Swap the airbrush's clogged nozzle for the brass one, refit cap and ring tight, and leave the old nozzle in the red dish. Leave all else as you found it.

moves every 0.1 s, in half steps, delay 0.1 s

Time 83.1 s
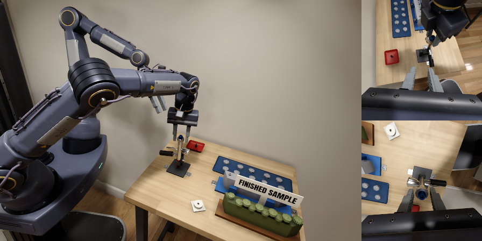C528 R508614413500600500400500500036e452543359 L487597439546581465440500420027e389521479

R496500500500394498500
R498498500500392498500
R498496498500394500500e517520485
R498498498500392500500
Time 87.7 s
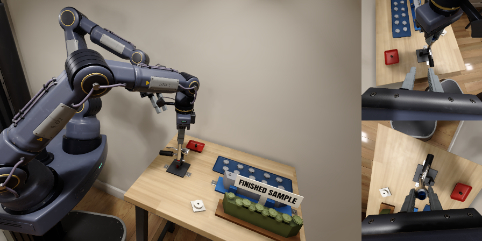C528 R507615413500600500506500600027e446540367 L487597439546581465440500420027e389522479

R498500500500606500500
R498500498500608500500
R498500498500608500500
R498500498500608500500
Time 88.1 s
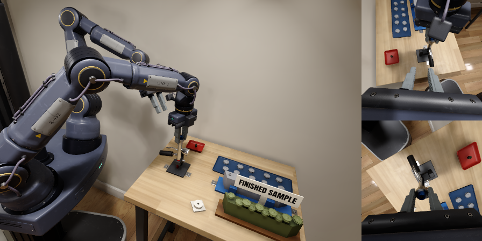C528 R507615413500600500577500564027e443538371 L487597439546581465440500420027e389522479

R498500498500608500500
R498500498500604500500
R498500498500590500500
R498500498500574500500
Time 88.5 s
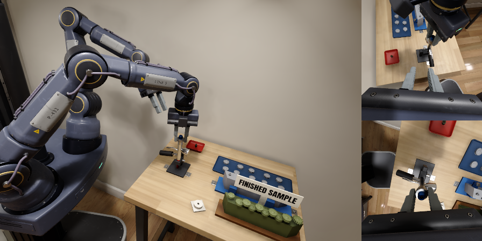C528 R508615413500600500599500489027e440538376 L487597439546581465440500420027e389522479

R498500498500566500500
R498500498500564500500
R498500500500562500500
R498500498500558500500
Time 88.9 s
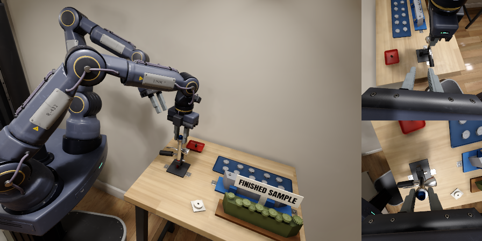C528 R508615413500600500581500441027e439538380 L487597439546581465440500420027e389522479

R498500498500554500500
R498498498500544500500
R498498498500526500500
hold
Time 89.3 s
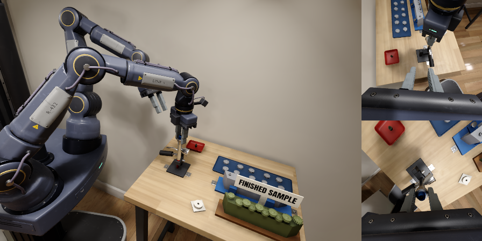C528 R508615413500600500554500416027e438539383 L487597439546581465440500420027e389522479

hold
R496498498500502498523
hold
hold
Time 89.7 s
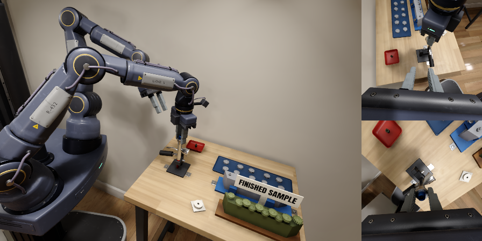C528 R508615413500600500551500414027e437539383 L487597439546581465440500420027e389522479

R498498500500500500500
hold
hold
R498496498
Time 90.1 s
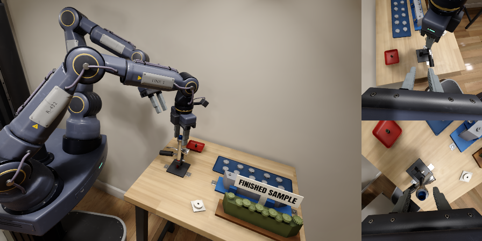C528 R508615414500600500551500414050e437539383 L487597439546581465440500420027e389522479

R498480496e496498504
R498462496500500498500e490492501
R496446498505494490500e474476491
R494436498507488480500e459460478
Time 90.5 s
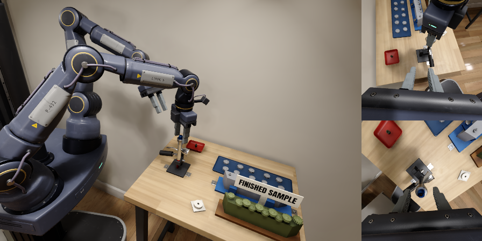C528 R508611413501600500551500414050e436538383 L487597439546581465440500420027e389522479

R492444496509486474500e447454471
R492458496510484470500e444454467
R492470496510482468500
R492472496510482468500
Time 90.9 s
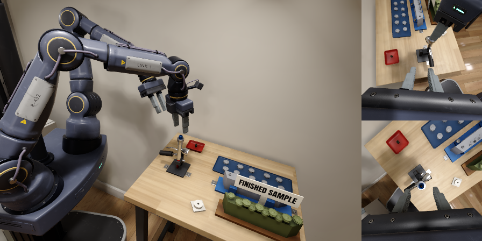C528 R507600413518598507559495419050e425528377 L487597439546581465440500420027e389522479

R492472494510482468500
R494472494510482470500
R492472496512482471500
R492474498509484472500
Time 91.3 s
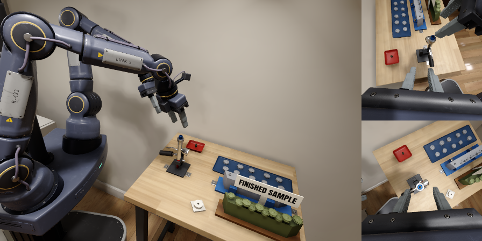C528 R506594412538591518567486427050e415521368 L487597439546581465440500420027e389522479

R492482498507490480500
R494486498505492486500
hold
hold
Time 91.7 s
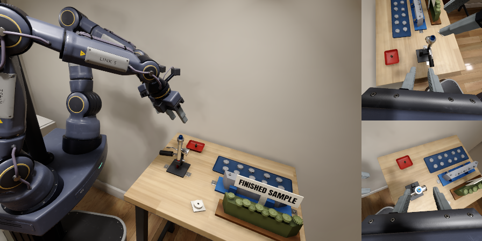C528 R505590412550582527571479433050e409518361 L487597439546581465440500420027e389522479

hold
hold
hold
R498500498
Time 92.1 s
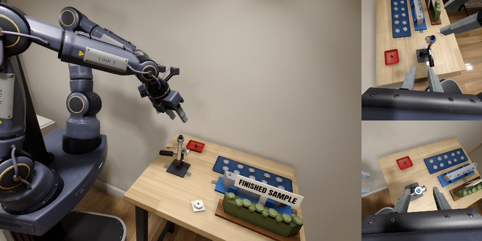C528 R505590412550582527571479433050e409518361 L487597439546581465440500420027e389522479

hold
hold
hold
hold
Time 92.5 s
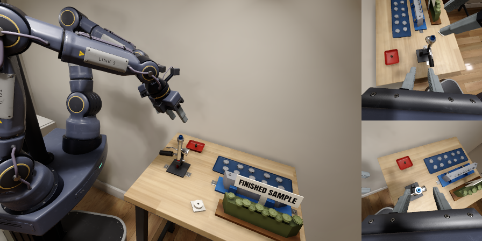C528 R505590412550582527571479433050e409518361 L487597439546581465440500420027e389522479

done
